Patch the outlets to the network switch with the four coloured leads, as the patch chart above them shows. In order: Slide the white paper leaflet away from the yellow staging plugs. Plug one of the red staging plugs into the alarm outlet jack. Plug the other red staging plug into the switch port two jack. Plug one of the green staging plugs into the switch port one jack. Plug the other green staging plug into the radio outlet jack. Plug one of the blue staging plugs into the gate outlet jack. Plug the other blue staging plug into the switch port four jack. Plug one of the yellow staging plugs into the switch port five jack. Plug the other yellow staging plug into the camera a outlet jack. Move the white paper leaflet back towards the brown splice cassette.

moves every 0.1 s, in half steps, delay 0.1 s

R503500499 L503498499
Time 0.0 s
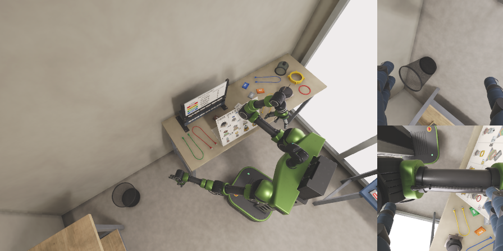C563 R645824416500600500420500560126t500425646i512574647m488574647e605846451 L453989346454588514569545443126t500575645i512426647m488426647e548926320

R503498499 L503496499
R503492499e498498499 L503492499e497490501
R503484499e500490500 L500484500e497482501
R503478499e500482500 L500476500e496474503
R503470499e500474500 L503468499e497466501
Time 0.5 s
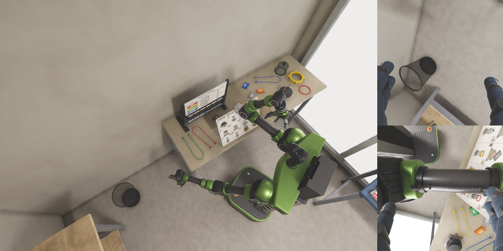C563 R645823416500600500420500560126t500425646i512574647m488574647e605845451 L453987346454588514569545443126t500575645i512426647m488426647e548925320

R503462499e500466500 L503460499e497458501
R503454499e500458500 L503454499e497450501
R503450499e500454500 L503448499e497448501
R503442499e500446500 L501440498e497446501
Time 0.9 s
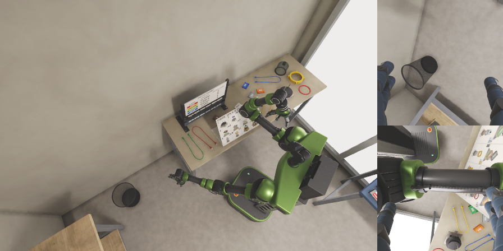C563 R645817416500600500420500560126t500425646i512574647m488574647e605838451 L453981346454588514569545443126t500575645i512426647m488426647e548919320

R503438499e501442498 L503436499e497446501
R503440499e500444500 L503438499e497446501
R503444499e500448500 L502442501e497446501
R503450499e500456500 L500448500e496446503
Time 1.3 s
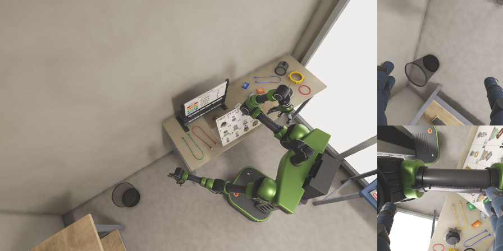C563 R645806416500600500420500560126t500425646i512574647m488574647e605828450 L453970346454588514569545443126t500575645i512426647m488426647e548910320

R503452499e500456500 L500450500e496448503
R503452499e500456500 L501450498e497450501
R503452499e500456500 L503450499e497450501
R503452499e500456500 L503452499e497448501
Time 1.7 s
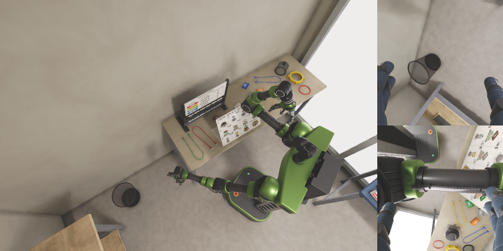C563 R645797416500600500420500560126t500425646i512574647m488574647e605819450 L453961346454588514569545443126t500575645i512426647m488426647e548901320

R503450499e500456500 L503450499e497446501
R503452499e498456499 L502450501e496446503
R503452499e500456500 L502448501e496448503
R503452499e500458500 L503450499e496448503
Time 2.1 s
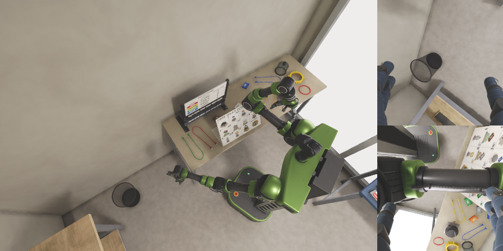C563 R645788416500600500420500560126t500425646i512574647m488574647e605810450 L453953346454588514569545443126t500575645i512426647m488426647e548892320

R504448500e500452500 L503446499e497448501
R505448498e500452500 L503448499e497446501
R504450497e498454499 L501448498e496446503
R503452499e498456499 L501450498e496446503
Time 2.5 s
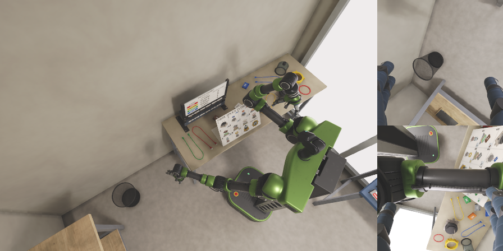C563 R645781416500600500420500560126t500425646i512574647m488574647e605801451 L453945346454588514569545443126t500575645i512426647m488426647e548884320

R503452499e498458499 L501450498e496446503
R503448499e500454500 L503446499e497446501
R503448499e500452500 L503446499e496446503
R503450499e500454500 L503448499e496446503
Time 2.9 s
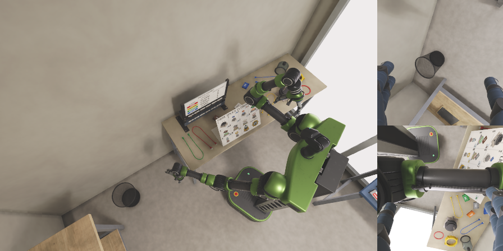C563 R645772416500600500420500560126t500425646i512574647m488574647e605792450 L453936346454588514569545443126t500575645i512426647m488426647e548875320

R503448499e500454500 L503448499e496446503
R503450499e500454500 L502448501e496446503
R503450499e500456500 L502448501e496446503
R504450500e500454500 L502448501e496446503
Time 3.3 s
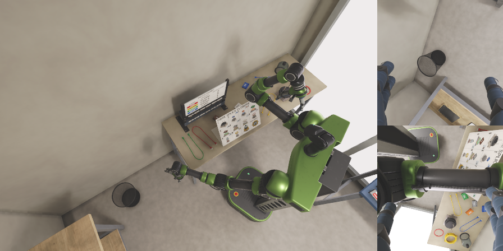C563 R645762416500600500420500560126t500425646i512574647m488574647e605783450 L453926346454588514569545443126t500575645i512426647m488426647e548866320

R504452500e500456500 L503450499e496446503
R503450499e498454499 L503448499e497446501
R504450497e498456499 L503448499e497446501
R504450497e498454499 L503448499e496446503
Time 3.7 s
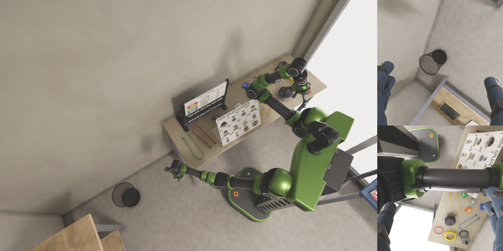C563 R645753416500600500420500560126t500425646i512574647m488574647e605775451 L453917346454588514569545443126t500575645i512426647m488426647e548857320

R503448499e500452500 L503446499e496446503
R503450499e500454500 L503448499e496446503
R503450499e500454500 L503448499e496446503
R504450500e500454500 L503448499e496446503
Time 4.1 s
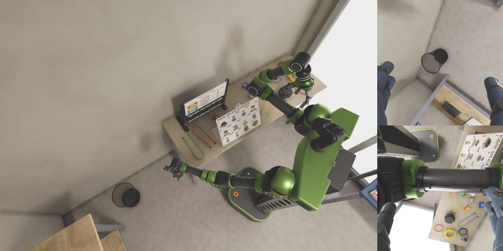C563 R645744416500600500420500560126t500425646i512574647m488574647e605766450 L453908346454588514569545443126t500575645i512426647m488426647e548848320

R504448500e500454500 L503448499e496446503
R503450499e500454500 L503448499e496446503
R504450497e498454499 L503448499e496446503
R504452497e498458499 L503450499e495446502
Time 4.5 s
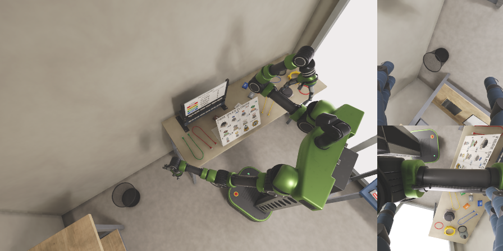C563 R645735416500600500420500560126t500425646i512574647m488574647e605757451 L453899346454588514569545443126t500575645i512426647m488426647e548839320

R503456499e498462499 L501456498e495446502
R503464499e497468501 L503464499e495448502
R503472499e497478501 L503470499e495458502
R504480500 L503478499e496472503
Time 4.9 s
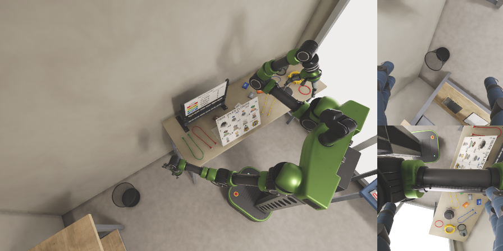C563 R645727416500600500420500560126t500425646i512574647m488574647e605749451 L453891346454588514569545443126t500575645i512426647m488426647e548830320

L503486499e496484503
hold
hold
hold
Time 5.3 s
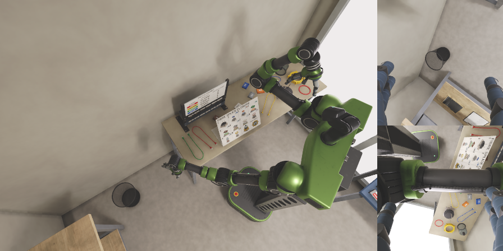C563 R645725416500600500420500560126t500425646i512574647m488574647e605746451 L453889346454588514569545443126t500575645i512426647m488426647e548827320

B499500498
B492502489
B480506472
B468510455
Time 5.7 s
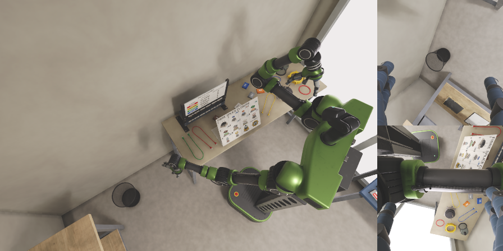C563 R647725415501600500421501562126t500425646i512574647m488574647e607746450 L454890350455588515568545442126t500575645i512426647m488426647e549827320

B460513443
B457514439
B458514441
B464512449
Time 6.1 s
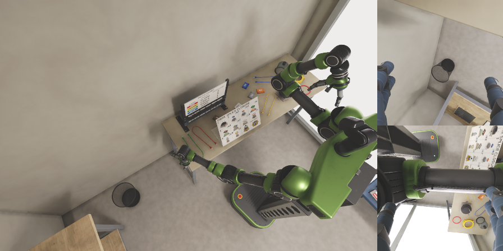C563 R674725399500600500433500574126t500425646i512574647m488574647e636745443 L471888368457588522557545431126t500575645i512426647m488426647e558828323

B475508463
B488504481
hold
hold
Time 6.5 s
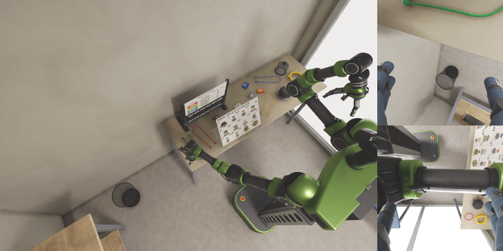C563 R685724388500600500440500580126t500425646i512574647m488574647e655747434 L481888376460588526550545426126t500575645i512426647m488426647e564826325

L501500503
hold
R514496485
hold
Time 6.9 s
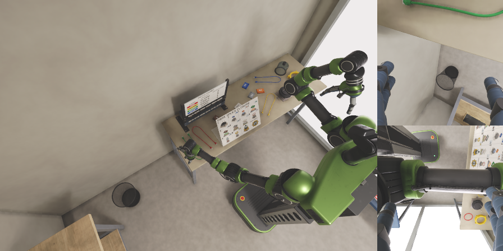C563 R684725391501600499440501580126t500425646i512574647m488574647e655746435 L479889378460588526550545426126t500575645i512426647m488426647e564827325

hold
hold
hold
hold
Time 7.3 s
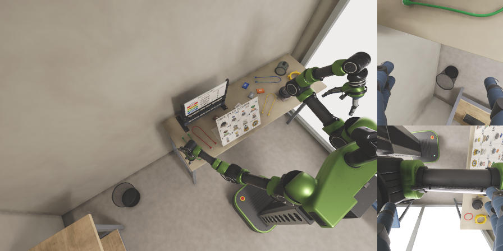C563 R684724389500600500440500580126t500425646i512574647m488574647e655746435 L480889377460588526550545426126t500575645i512426647m488426647e564827325

hold
R504498495496498498500t500501500i500499500m500499500 L506494496503498504500
R502496496493498497500t500510500i500490500m500490500 L508492493508496506500
R496492500484494492500t500512500i500488500m500488500 L513488491514492511500
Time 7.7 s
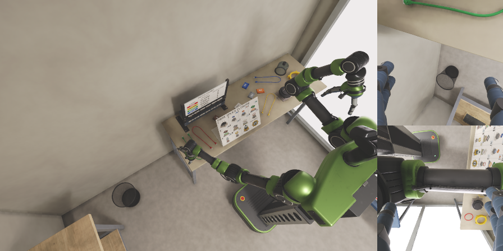C563 R684724390501600499440502580126t500426646i512573647m488573647e655746435 L480889377459587526550546427126t500575645i512426647m488426647e564827325

R490488502477492489500t500511500i500489500m500489500 L514482489520488514500
R487484505469490485500t500510499i500490499m500490499 L520476487527484518500
R484482506464490483500t500511500i500489500m500489500 L522470486532482517500
R482482505461488484500t500511500i500489500m500489500 L528466483533478518500
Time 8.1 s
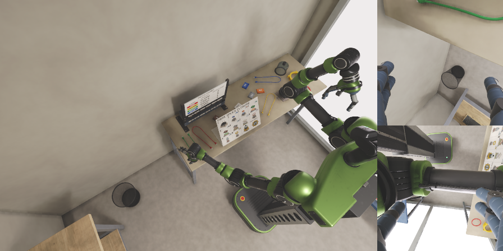C563 R682722390509598484437518575100t500441646i512558647m488558647e653751434 L482885375449579534551559438126t500575645i512426647m488426647e572834319

R483482503461488484500t500512500i500488500m500488500 L529462481534478517500
R483480503461488484500t500511500i500489500m500489500 L530462479536476513500
R480478504461488484500t500511500i500489500m500489500 L530460479537476511500
R478478505461488484500t500511500i500488500m500488500 L532460480537474507500
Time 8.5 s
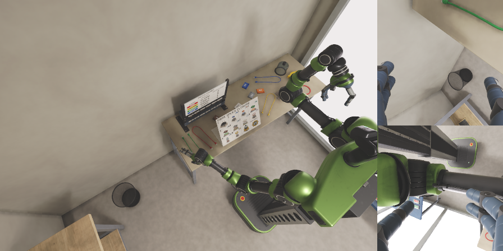C563 R679719391521590462435542563073t500454646i512544647m488544647e650760432 L487879373437566541552575460126t500575645i512426647m488426647e583842310

R475480506461488484500t500512500i500488500m500488500 L531460482536476504500
R475480506461490484500t500512500i500488500m500488500 L531458482537476502500
R474480508460490483500t500504499i500497499m500497499 L531458482537476502500
R475480510460492483500t500518495i500486497m500486497 L532456480538474500500
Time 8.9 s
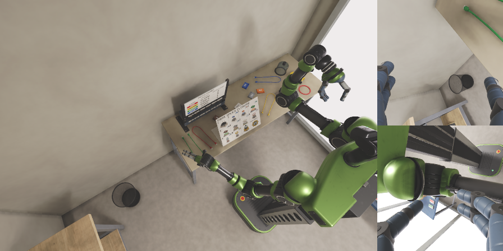C563 R674715392533576444436562546046t500468646i512531647m488531647e647768429 L492871369429554544554583486126t500575645i512426647m488426647e592847303

R475482510460492483500t500503500i500498500m500498500 L532458480537474498500
R472486511460494483500t500516495i500487497m500487497 L532456480538476496500
R471488515460496483500t500496502i500501501m500501501 L532456480538476496500
R470488517460496483500 L532456480538478494500
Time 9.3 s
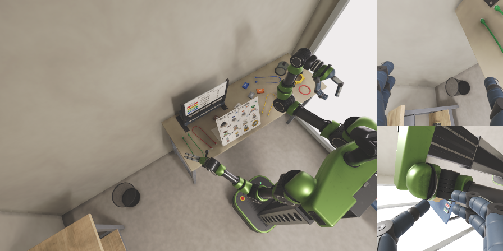C563 R669711393543555429443578525026t500479643i512523645m488523645e645777426 L497864366422545544556582514126t500575645i512426647m488426647e601849297

R469490518460498483500 L530458479537478491500
R469492518460500483500 L529456481537478491500
R468494520460500483500 L529456481537478489500
R469496523460502483500 L531456482537480489500
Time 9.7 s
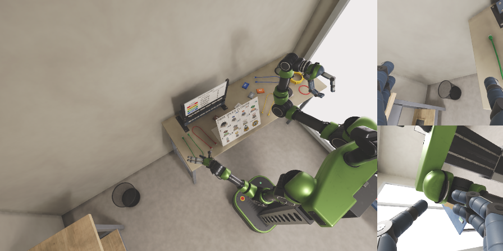C563 R663709397549530418452587503036t500473645i512525646m488525646e646787422 L502856363418540542556573540126t500575645i512426647m488426647e608850293

R468498525460504483500 L532456480537480487500
R468500525462504482500 L532456480537480487500
R468500525462506482500 L532456480538482485500
R465500526460506481500 L531458482538482485500
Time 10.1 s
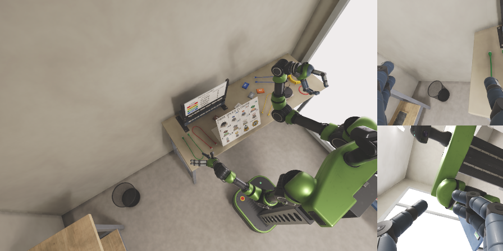C563 R657708401549504413461591482036t500473645i512526646m488526646e648798418 L508848359416537540555556562126t500575645i512426647m488426647e615851289

R465502527460508481500 L529458481537482483500
R464504529460510481500 L529458481537484483500
R464504529463512480500 L529456481537484483500
R463504531463512480500 L529456481537486483500
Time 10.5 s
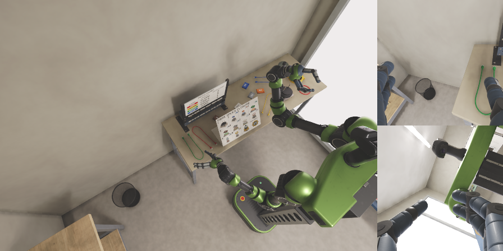C563 R650708407543477413471588462036t500473645i512526646m488526646e651807414 L513841356416537540552534578126t500575645i512426647m488426647e620851286

R463504531463512480500 L529454481538486481500
R462504533463514480500 L530456479538486481500
R460504532464516478500 L530456479536488480500
R459504534465516476500 L530458479536488480500
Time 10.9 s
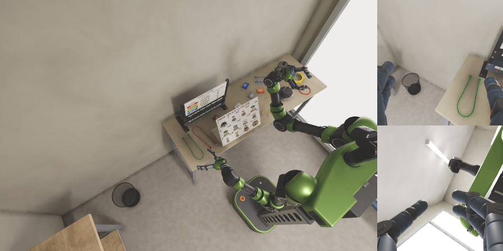C563 R642708413532452418478580445036t500473645i512526646m488526646e655816410 L518833353417537541547508588126t500575645i512426647m488426647e626850284

R458506535467516477500 L527458480536488480500
R458510535467518477500 L527462482535490479500
R458512535467518475500 L523464484531492482500
R458514535467520475500 L520472487524494487500
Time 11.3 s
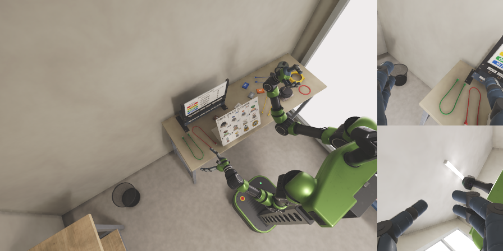C563 R634709420516433428482570431036t500473645i512526646m488526646e659822405 L523826350419539544541483590126t500575645i512426647m488426647e631849283

R458518535470520474500 L513482491515496492500
R458522535471520473500 L507490495509498495500
R458526535471520473500
R458528535474520472500
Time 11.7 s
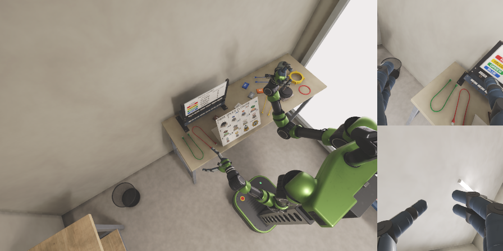C563 R625712427495419441483559421036t500473645i512526646m488526646e664829401 L525823349420539546537472589126t500575645i512426647m488426647e633849282

R459532534474522472500
R462536533475522470500
R467538531476520471500
R479528521485514480500
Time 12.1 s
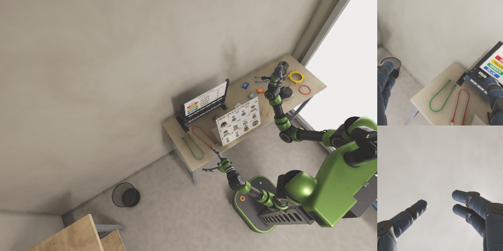C563 R617718434473414457482548414036t500473645i512526646m488526646e669834396 L524823349420539546537472588126t500575645i512426647m488426647e633849282

hold
hold
hold
hold
hold
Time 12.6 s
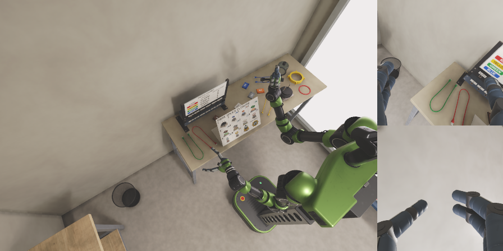C563 R615721436466414462481546413036t500473645i512526646m488526646e671836394 L524823349420539546537472588126t500575645i512426647m488426647e633849282

hold
R504498495 L504496495
R505496494
hold
L504498497
hold
